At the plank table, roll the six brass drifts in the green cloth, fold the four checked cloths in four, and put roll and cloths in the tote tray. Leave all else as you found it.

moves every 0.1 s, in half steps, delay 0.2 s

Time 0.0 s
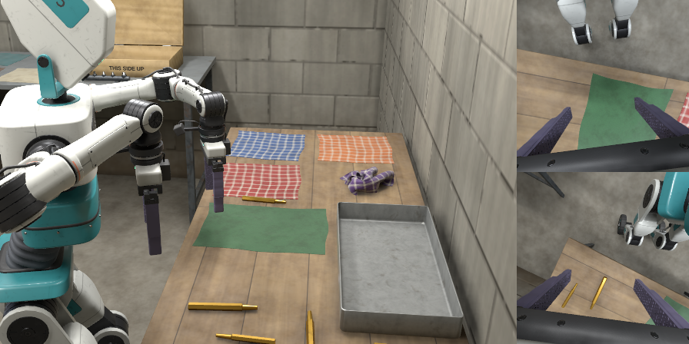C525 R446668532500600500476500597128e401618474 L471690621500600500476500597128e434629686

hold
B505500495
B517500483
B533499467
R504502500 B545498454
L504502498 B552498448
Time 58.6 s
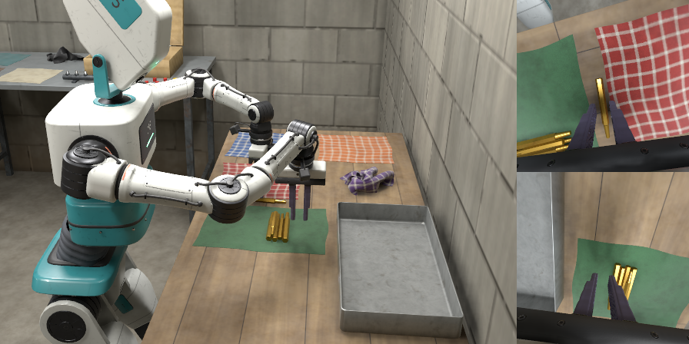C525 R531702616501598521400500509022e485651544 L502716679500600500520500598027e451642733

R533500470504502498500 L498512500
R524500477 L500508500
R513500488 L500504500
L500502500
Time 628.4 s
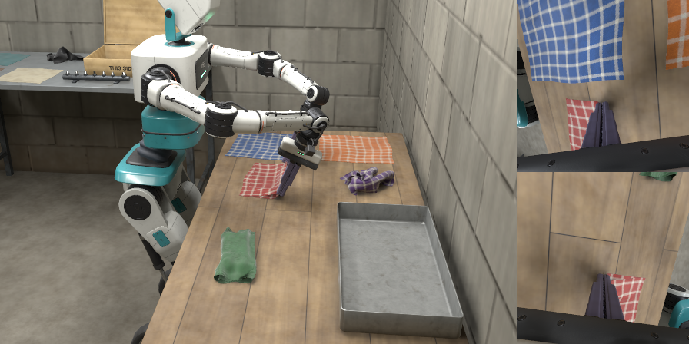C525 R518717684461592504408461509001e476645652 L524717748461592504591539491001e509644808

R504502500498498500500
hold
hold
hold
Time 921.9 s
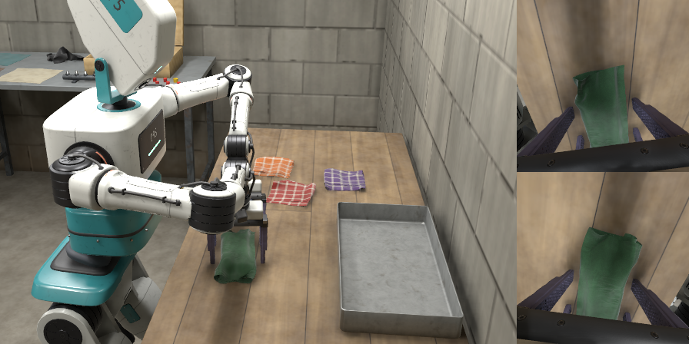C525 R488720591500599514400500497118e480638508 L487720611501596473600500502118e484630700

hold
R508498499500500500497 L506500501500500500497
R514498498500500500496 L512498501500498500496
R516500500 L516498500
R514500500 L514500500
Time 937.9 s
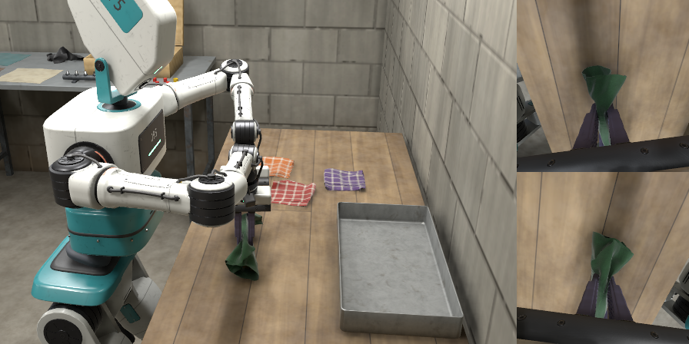C525 R493709591500599514400500497017e480634508 L492709610500596472600501503017e482626701

hold
hold
hold
hold
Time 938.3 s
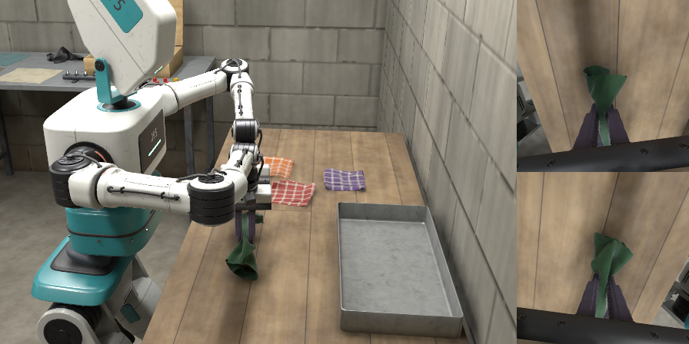C525 R493708590500599514400500497017e480633508 L492708610500596472600501503017e482626701

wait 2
R500490500 L500490500500500498500
R500484500 L500484500
R502478498502500498500 L502480500500500498500
R504476498 L504478498500500498500
R507476495500500498500 L507476495e500482496
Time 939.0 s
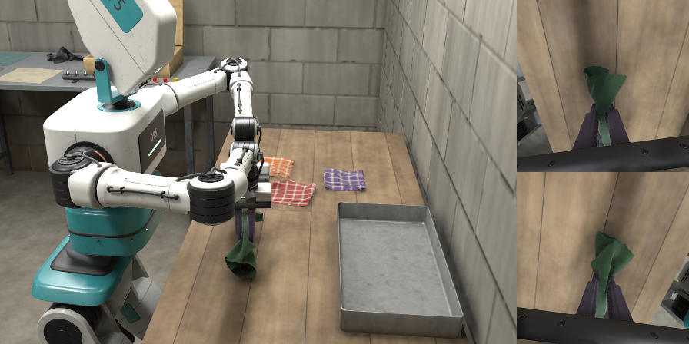C525 R493707591500599514400500497017e480633508 L492706610501596473600500503017e482625702

R511476493500502498500 L511478495500500496500
R513478490500502496500 L515480492
R517482490 L517482490500502496500
R517484490500502498500 L519486490
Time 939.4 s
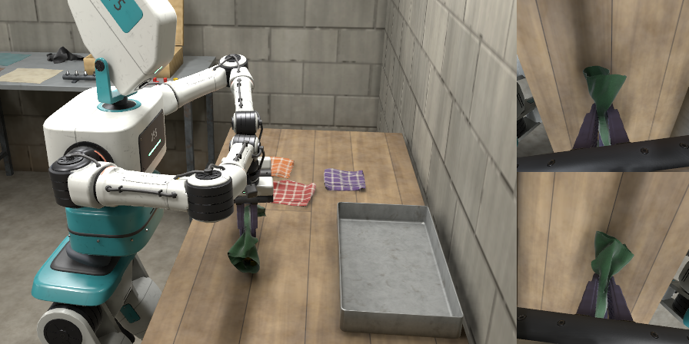C525 R495703590502599514400502497017e479631506 L494703610502596472600498503017e482622701

R517486490502502498500 L517488490500500496500
R513488490500502498500 L515488492
R511488493500502498500 L511490495500500498500
L506494497500500498500
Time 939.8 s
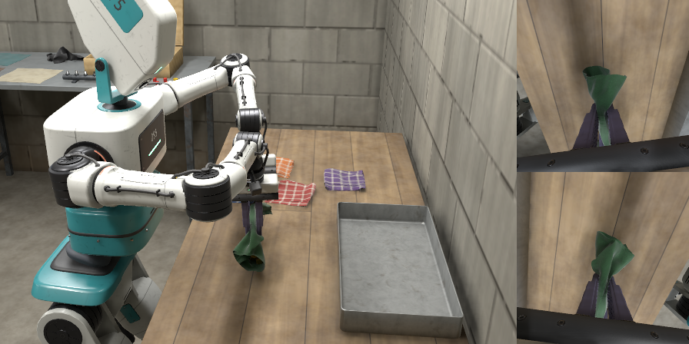C525 R499700587504599514400504498017e479629505 L499700607505596472600496502017e483621699

L502496500
hold
hold
hold
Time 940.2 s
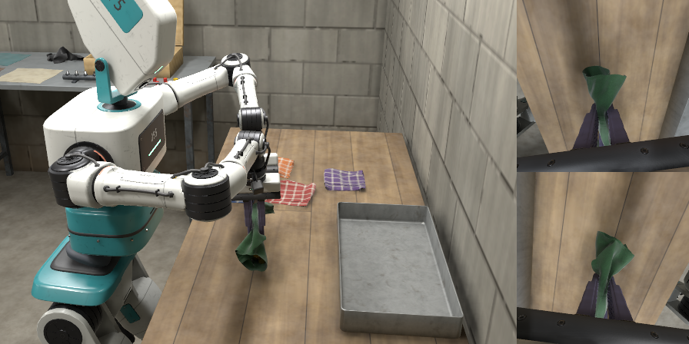C525 R500699586505599514400505499017e478629504 L500699606505596472600495501017e484621698

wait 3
R502492496 L506494497
R507488493500500498500 L511490495500500498500
R513486490 L515488492
R513486490500502498500 L515488490500500498500
R515484488 L519486490500500498500
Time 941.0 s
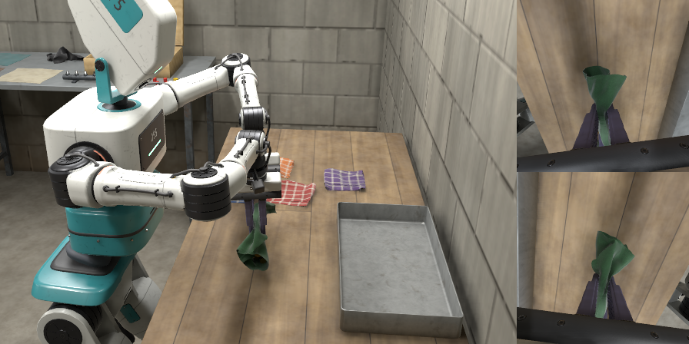C525 R501698586506599514400506499017e478628504 L501698606505596472600495501017e484620697

R519482488e495488493 L521484490500500496500
R523480487502502498500e495490493 L525482487500500496500
R526480485e495490493 L528480485500500496500
R530476480500502496500 L534478482500502496500
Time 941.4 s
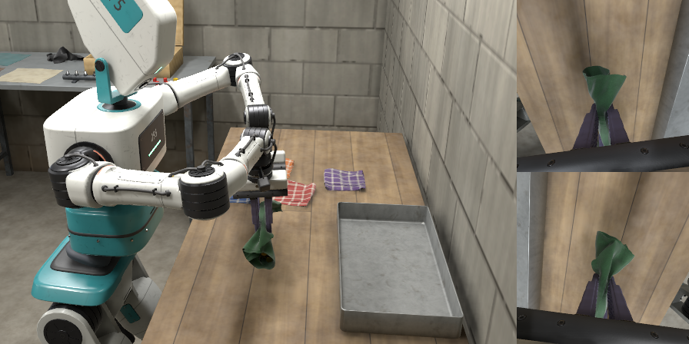C525 R506696583507599514400507500017e477627503 L506695603506596472600493500017e486620695

R534476478500502496500 L536476480500502496500
R536476478 L538478478500500496500
R535478476500502498500 L538478478500500496500e511488473
R535478476500502496500 L538480478499502494500e509488473
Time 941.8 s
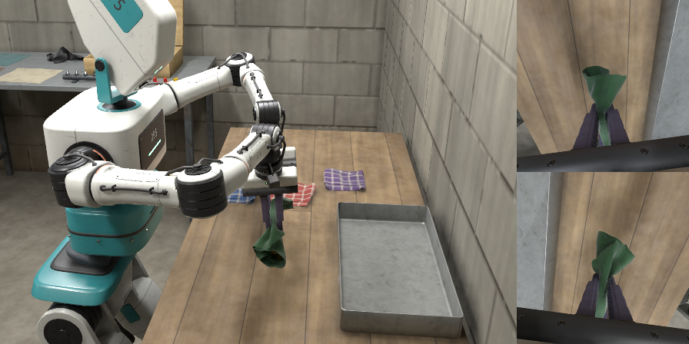C525 R513692579509599514400509501017e476625501 L513691599508596472600491498017e488618690

R535480476499502494500 L538482478e511492471
R535482474 L539484475499500494500e511496473
R535482474502502496500 L539484475499500494500e511496471
R535484474502502496500 L539484475499502494500e511498471
